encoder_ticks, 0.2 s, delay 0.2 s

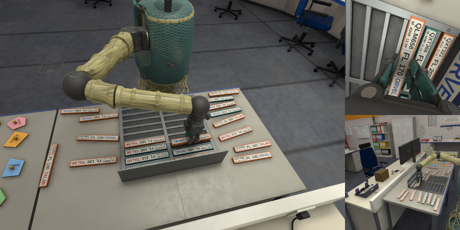R joints 99 32 82 108 -84 -84 -14, 688 -19 60, 0 0 -100, 100 -3 0, 29. Torso joints 541. Base. Camera 1127 -271 817, -61 20 -77, 25 97 5
3172,2417,2979,3273,1091,1087,1889,29,541,0,0,2048

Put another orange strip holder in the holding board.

3168,2417,2974,3273,1087,1092,1891,20,541,0,0,2048
